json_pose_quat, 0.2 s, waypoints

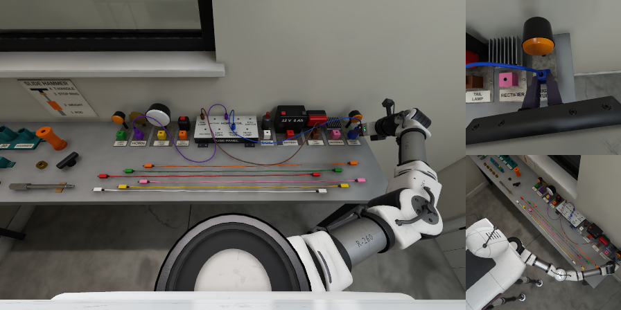R 781 -525 851, 57 7 -82, 14 -99 1, 13. Base. Head 0 55. Camera 243 0 1448, 57 0 -82, 0 -100 0
{"arm": {"position": [0.781, -0.525, 0.851], "rotation": [0.016, -0.951, -0.067, -0.300], "gripper": 0.013}, "base": [0.000, 0.000, 0.000], "head": [0.000, 0.959]}

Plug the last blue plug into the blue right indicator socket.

{"arm": {"position": [0.781, -0.525, 0.855], "rotation": [0.016, -0.952, -0.068, -0.300], "gripper": 0.000}, "base": [0.000, 0.000, 0.001], "head": [-0.002, 0.959]}
